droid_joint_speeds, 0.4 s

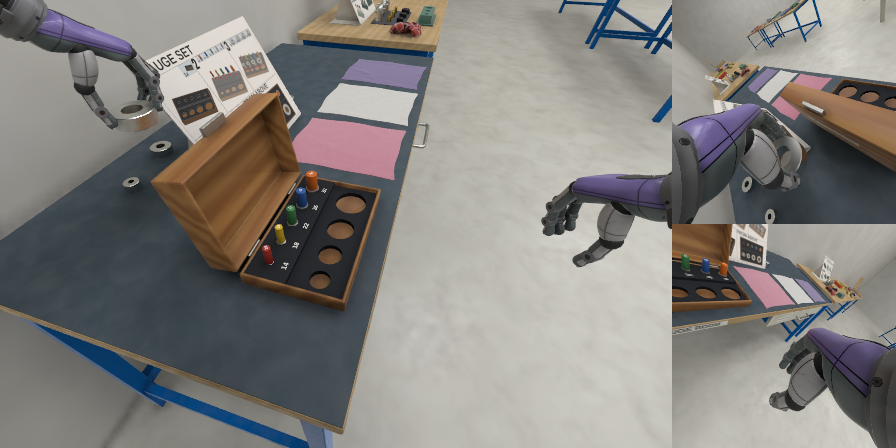R joints 52 87 -24 125 69 -59 32, 456 -324 964, 0 0 -100, 99 17 0, 41, tips 15 19 125, 21 75 125, 4 74 126, -12 75 122. L joints 126 53 -84 66 104 -69 -24, 633 318 1071, 0 0 -100, -81 59 0, 56, tips 16 -13 124, 21 -83 125, 3 -85 125, -13 -78 122. Torso joints 406. Base. Head 0 46. Camera 176 0 1287, 70 0 -72, 0 -100 0

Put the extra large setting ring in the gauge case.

[0.01, 0.00, 0.01, 0.00, 0.01, 0.00, 0.00, 0.58, 0.000, 0.000, 0.000, 0.000, 0.000, 0.000, 0.000, 0.000, 0.000, 0.000, 0.000, 0.000, 0.27, 0.04, -0.20, 0.42, -0.28, 0.08, 0.86, 0.57, -0.003, 0.002, 0.000, 0.000, 0.000, 0.000, 0.000, 0.000, 0.000, 0.000, 0.000, 0.000, -0.003, 0.000, 0.000, 0.000, 0.00, 0.00]
